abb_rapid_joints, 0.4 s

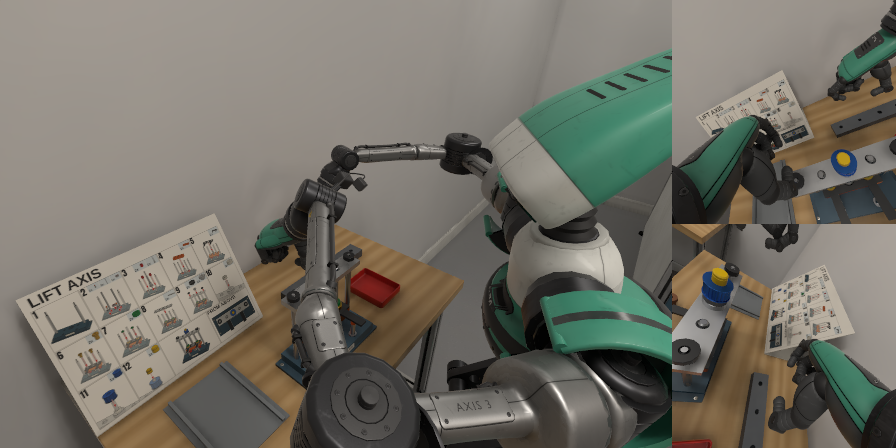R joints 103 67 -89 104 97 -57 -9, 539 -225 964, 0 -1 -100, 71 70 -1, 31, tips 16 15 107, 16 79 108, 6 43 74, -10 40 66, -22 39 59. L joints 111 36 -86 108 75 -70 64, 514 -11 1043, -3 -17 -99, -96 28 -1, 18, tips 16 -24 107, 17 -70 107, 6 -44 71, -10 -41 62, -21 -39 57. Torso joints 214. Base. Camera 273 554 1498, 22 -83 -51, -97 -26 1
T_ROB_R: MoveAbsJ [103.0,67.4,-89.4,104.1,97.3,-57.3,-9.4], vmax, fine, tool0;
T_ROB_R: g_MoveTo 30.6;
T_ROB_R: Set_thumb [15.8,15.4,107.1];
T_ROB_R: Set_index [16.1,78.5,107.6];
T_ROB_R: Set_middle [6.2,43.4,74.0];
T_ROB_R: Set_ring [-10.1,40.1,65.7];
T_ROB_R: Set_little [-21.7,39.1,59.2];
T_ROB_L: MoveAbsJ [111.3,35.8,-86.2,108.2,74.7,-69.8,63.6], vmax, fine, tool0;
T_ROB_L: g_MoveTo 18.1;
T_ROB_L: Set_thumb [16.5,-24.0,106.8];
T_ROB_L: Set_index [17.0,-70.0,107.5];
T_ROB_L: Set_middle [6.2,-44.1,70.6];
T_ROB_L: Set_ring [-9.9,-41.1,61.8];
T_ROB_L: Set_little [-21.2,-39.2,57.1];
Set_torso [213.8];
Set_base [0.0,0.0,0.0];

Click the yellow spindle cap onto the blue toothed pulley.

T_ROB_R: MoveAbsJ [102.9,67.3,-89.5,104.1,97.3,-57.2,-9.4], vmax, fine, tool0;
T_ROB_R: Set_thumb [15.7,15.2,106.9];
T_ROB_R: Set_index [16.2,78.8,107.5];
T_ROB_R: Set_middle [6.2,43.5,73.7];
T_ROB_R: Set_ring [-10.2,40.1,65.8];
T_ROB_R: Set_little [-21.0,39.1,59.0];
T_ROB_L: MoveAbsJ [111.9,39.4,-85.4,96.2,77.8,-72.0,45.6], vmax, fine, tool0;
T_ROB_L: g_MoveTo 17.7;
T_ROB_L: Set_thumb [16.5,-24.2,107.2];
T_ROB_L: Set_index [16.9,-70.3,107.4];
T_ROB_L: Set_middle [6.2,-43.4,74.5];
T_ROB_L: Set_ring [-9.8,-40.5,65.5];
T_ROB_L: Set_little [-20.7,-39.0,59.2];
